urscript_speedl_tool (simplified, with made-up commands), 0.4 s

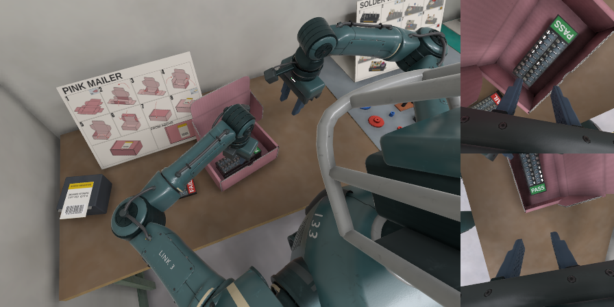R 139 514 479, -8 99 11, -51 -14 85, 44. L -20 649 400, -8 98 16, 86 15 -48, 47. Base. Camera 1572, -4 85 53, 100 5 0

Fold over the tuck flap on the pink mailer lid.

right: speedl(in_tool([0.190, 0.094, -0.061, 0.06, -0.02, -0.06]), a=5)
right: rq_move(154)
left: speedl(in_tool([-0.080, -0.025, -0.005, 0.32, 0.29, -1.22]), a=5)
left: rq_move(163)
set_base([0.000, 0.000, 0.000])
